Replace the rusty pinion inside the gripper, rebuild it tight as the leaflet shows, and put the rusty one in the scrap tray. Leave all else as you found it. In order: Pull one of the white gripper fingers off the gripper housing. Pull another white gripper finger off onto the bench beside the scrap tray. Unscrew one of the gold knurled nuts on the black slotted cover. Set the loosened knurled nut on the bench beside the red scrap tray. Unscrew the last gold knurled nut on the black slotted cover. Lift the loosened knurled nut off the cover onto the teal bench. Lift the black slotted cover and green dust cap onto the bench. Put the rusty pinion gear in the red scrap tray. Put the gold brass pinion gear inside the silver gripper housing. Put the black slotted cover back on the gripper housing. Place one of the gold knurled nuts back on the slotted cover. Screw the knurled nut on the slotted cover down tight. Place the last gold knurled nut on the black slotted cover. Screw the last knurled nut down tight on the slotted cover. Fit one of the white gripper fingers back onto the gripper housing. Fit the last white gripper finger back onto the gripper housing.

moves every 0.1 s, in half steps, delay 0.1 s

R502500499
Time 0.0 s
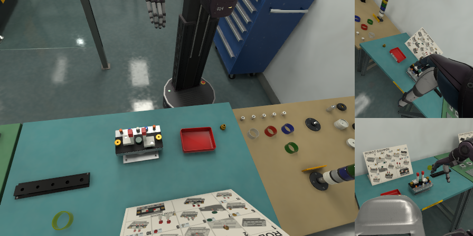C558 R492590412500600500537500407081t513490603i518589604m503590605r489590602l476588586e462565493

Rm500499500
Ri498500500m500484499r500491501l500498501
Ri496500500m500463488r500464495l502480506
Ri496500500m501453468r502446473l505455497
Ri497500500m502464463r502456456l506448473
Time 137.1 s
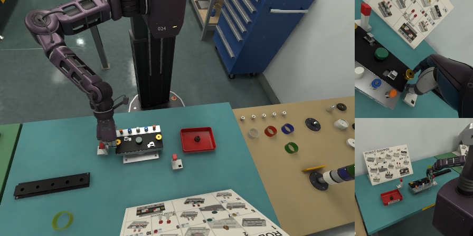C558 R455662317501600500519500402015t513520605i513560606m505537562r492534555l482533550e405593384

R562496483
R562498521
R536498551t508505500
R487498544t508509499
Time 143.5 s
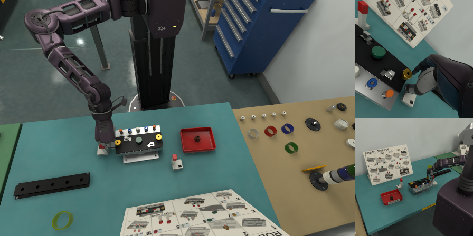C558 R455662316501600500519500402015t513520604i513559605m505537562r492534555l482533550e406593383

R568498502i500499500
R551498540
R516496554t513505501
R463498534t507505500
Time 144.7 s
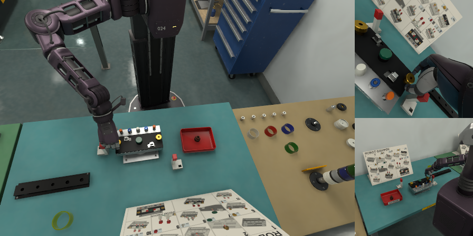C558 R459663318500600500539500408015t513520605i513559606m505537562r492534555l482533550e406592383

R503498503500494500500
R503498501
hold
Rt500501500i500498500
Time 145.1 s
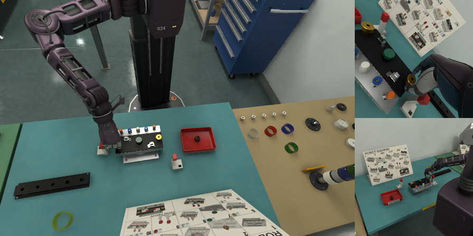C558 R460662318500600500542500409015t513520605i513559606m505537562r492534555l482533550e406592383

Rt500505500i500494500
hold
Rt500501500i500494500
Rt500506499i501493498
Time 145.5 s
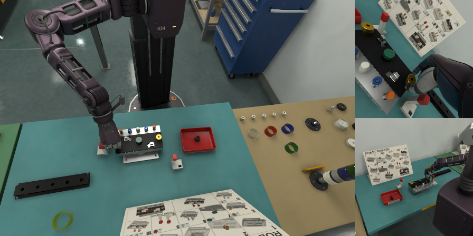C558 R460662318500600500542500409012t513521605i513555606m505537562r492534555l482533550e406592383

Rt502517495i503483494m500500498r500500498l500500498
Rt503526490i505475489m500500497
R501500504500508500500t503527489i505475488r500500497l501500498
R501500504500520500500t503528489i505474488m500500497l501501498
R501498504500530500500t503527490r500500498
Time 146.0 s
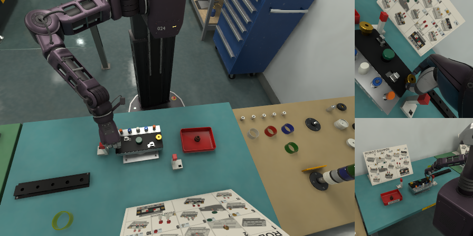C558 R460663318500600500536500407009t512523604i513554605m505537559r492534553l483533548e406593383

R501498502500536500500m500500497r500500498l500500498
R501498502500532500500r500500498l500500498
R501498502498522501500
R501498502498514501500t508527489m500500498r500500498l500500498
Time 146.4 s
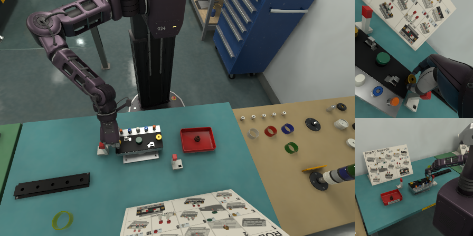C558 R460663318500600500517500401009t508523604i514553605m506537556r492534550l482534545e407593382

R501498502500512500500
R501498502500512500500
R501498502500512500500t510527489m500500498r500501498l500501499
R501498502500500500500
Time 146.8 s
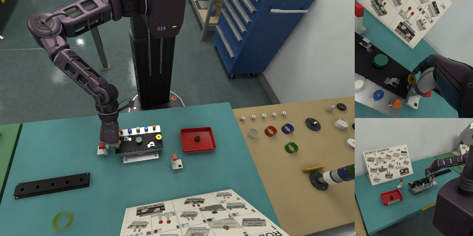C558 R460663318501600499509499400009t508524604i514553605m506537554r492534549l482534544e408594381

hold
hold
Rt511527489m500501499r499501499l500501499
hold
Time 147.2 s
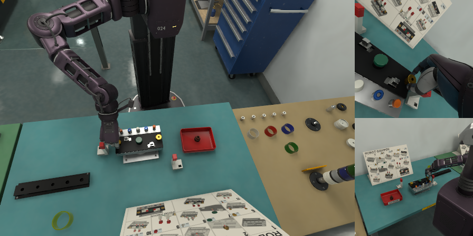C558 R460663318501600500511500401009t510523604i514554605m506537553r492535547l482535543e408594382

Rt510525491i503476490
Rt504512497i501489497
Rt499500500i500501500m500499501r501499501l500499501
Rt499498500i500502500
Rt500496500i500504500
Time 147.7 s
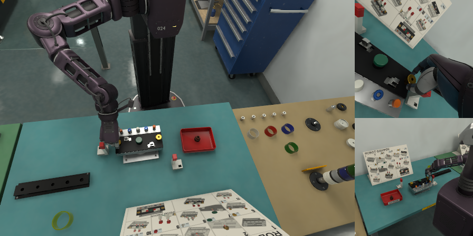C558 R460662318501600500511500401012t509522604i514556606m506537553r492534548l481535543e408594382

Rt502489500i500511500m500500503r500500502l500500501
Rt503490500i499511500m500500505r500500505l500500503
Rt502494500i499507500m500500505l500499502
Rm500500505r499500502l501498503
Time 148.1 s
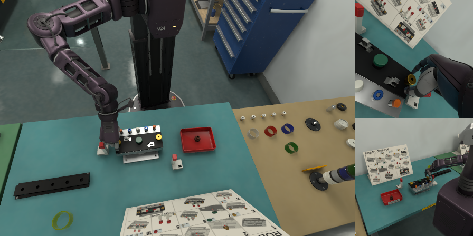C558 R460662318501600500511500401027t512512605i513566606m506537558r492534552l481534546e408594382

Rt501501500m500500504r499500503l501499504
Rr500500502l500500501
Rm500500502r500500502l500500501
R503496501r500500502l500500501
R503486501
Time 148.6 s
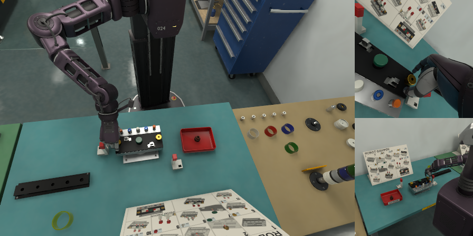C558 R460662318501600500511500401026t512513604i513566606m506537562r492534554l482533548e408594382

R503472501
R511464501l500500501
R524464496501498496500
R552474485502496487500
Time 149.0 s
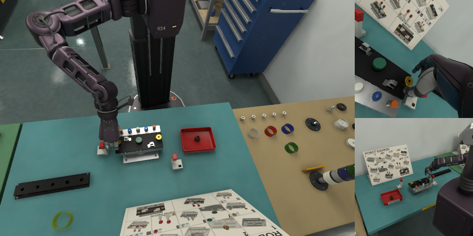C558 R461657318501600500511500401026t512513604i513566606m506537562r492534556l482533550e408592382

R578490476503494478500
R601504468506492473500
R611514467507492470500e565510455
R611518467504492469500e568514458
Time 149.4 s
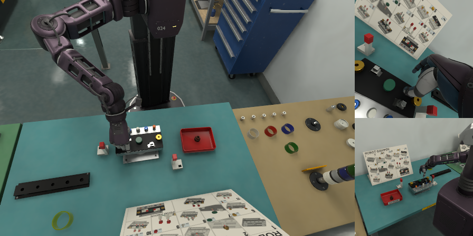C558 R477656313516599503515501401026t512513604i513566606m506537562r492534556l482533550e418593374

R611520467504492469500
R606524471504492469500
R597528476503494472500
R577528485502496480500
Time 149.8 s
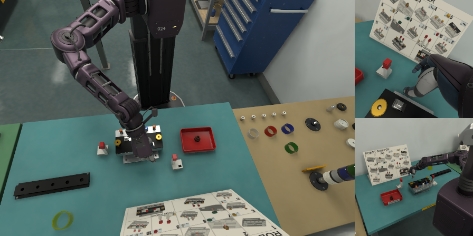C558 R499660306536593509521501402026t512513604i513566606m506537562r492534556l482533550e433598367

R552524493
R528516501
R511506502
hold
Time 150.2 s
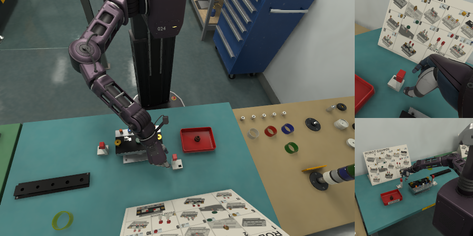C558 R509665304541591510522501403026t512513604i513566606m506537562r492534556l482533550e439602365

hold
R508508506500504500500t500502500i499497499
R516520509500508500500t500505500i499495499
R523528511500508500500i500494500
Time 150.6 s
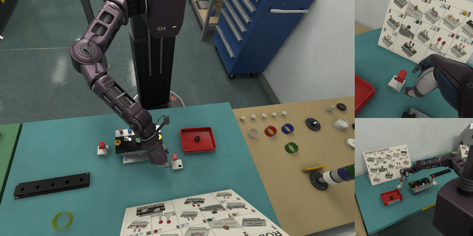C558 R510666305541591509521500402024t513514605i513565605m506537562r492534556l482533550e440603365

R526530508t500505500i500495500
R521522506t500504500i500495500
R512512504t500504500i500495500
R504504505498500501500t500504500i500495500
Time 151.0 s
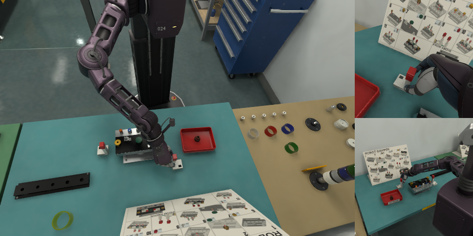C558 R514671306542591508518501402016t513519605i512559605m506537562r492534556l482533550e443606365

R501500504t500504500i500495500
Rt500505500i500495500
Ri501495500
Rt500505500i501495500
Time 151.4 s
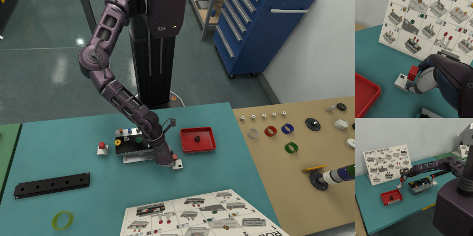C558 R514672306541591508518500402008t513524605i513553606m506537562r492534556l482533550e443607365

R501498502t500503499i500496499
Rt501509497i501491497m500500498r500500498l501500499
Rt501514495i502486494m500500497l501500498
Rt501515495i502486495r500500497
R501496502t501516495i502486495m500500497l501500498
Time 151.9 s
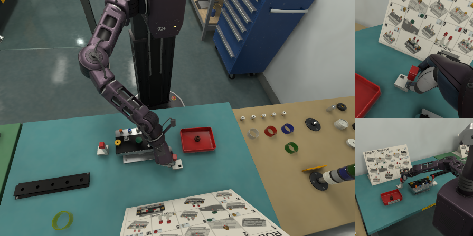C558 R514672306541591508518500402006t513525604i513551605m506537560r492534554l482533548e443607365

R501482504m500500497r500500498l501500498e496484499
R499464504r500500498e492472496
R492436507i503485495m500500497r500500498l500500498
R481416513
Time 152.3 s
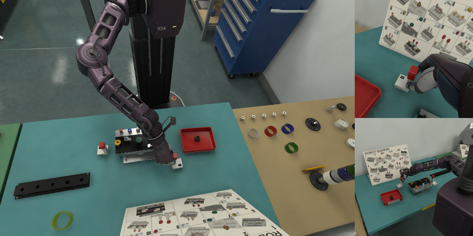C558 R514665306542591507518500402005t512526604i513551605m506537557r492534551l483533546e441602365

R460406524m500500498r500500498l500500498
R441412537t502515495m500500498r500500498
R421426548
R409446556t503515495i501485494m500501498r500501498l500501499
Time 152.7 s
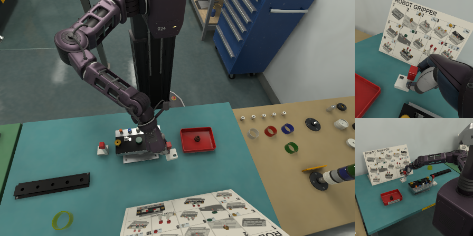C558 R503648312542591507518499402005t512526604i514551606m506537554r492534549l482533544e426593370

R409466556502498499500
R418482551
R439500538e444494542
R463514523
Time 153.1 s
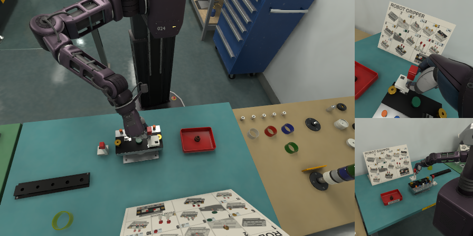C558 R486644322542590507518500402006t513526604i513551605m506538553r492535548l482534544e410592380

R487514511r500501499l500501499
hold
R501500502
hold
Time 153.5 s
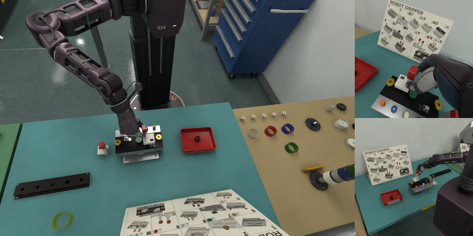C558 R484646323542590508518500402006t513526604i513551605m506538553r492535547l482535543e408592381

hold
R499500503497500499500
R497500503495502491500
R495502504494504489500
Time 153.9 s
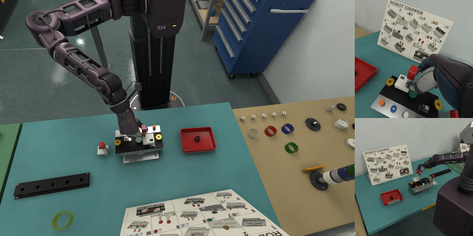C558 R484646323544590506518498402006t513526604i513551605m506538553r492535547l482535543e407592382

R497504503
R501506504
R503506501
R503508501
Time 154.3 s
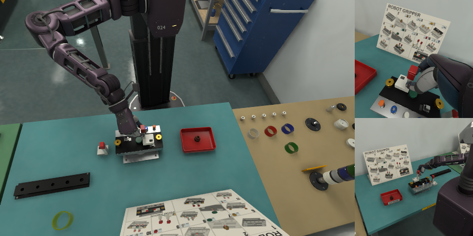C558 R484647323546588505517496401006t513526604i513551605m506538553r492535547l482535543e407593383

R501510502
R501510504
R501510504
R501512502
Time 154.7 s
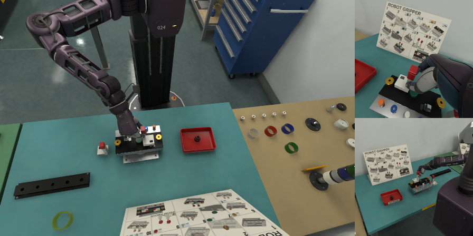C558 R483650323546588505517497401006t513526604i513551605m506538553r492535547l482535543e407594383

R501512502
R503512501
R503508503
hold
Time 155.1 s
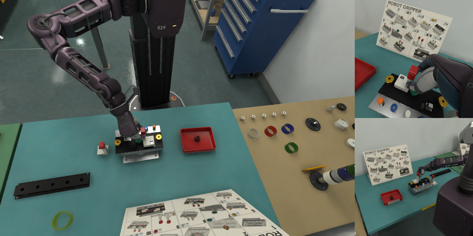C558 R484652323546588505517497401006t513526604i513551605m506538553r492535547l482535543e407595382

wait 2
Rt503524491i505476489m500500501l500500501
Rt505535482i508466480
R503500501t505536480i508465478
R502502499t505537480r499501500
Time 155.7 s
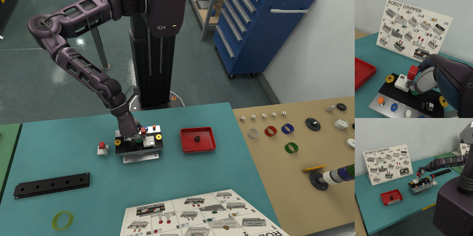C558 R484652323546588505517496401005t513526604i513550605m506538553r492535547l482535543e407595382

R502504499m500500499l500500499
R504506501t505536480i508465477
R504510501
R506514498
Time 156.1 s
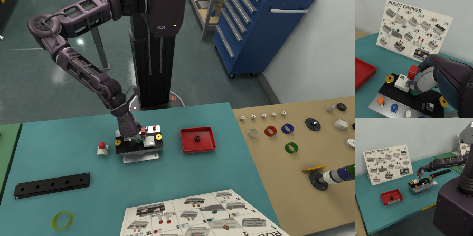C558 R484652323547588504517496401005t513527604i513551605m506538553r491536547l481535543e408595382

R508516497
R508520497
R509522497
R511524496
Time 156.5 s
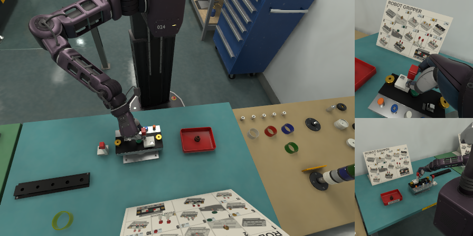C558 R484653323547588504517496401005t513526604i513550605m506538553r491536547l481535543e408596382

R511526496
R511528496
R511528496
R511530496i507467479
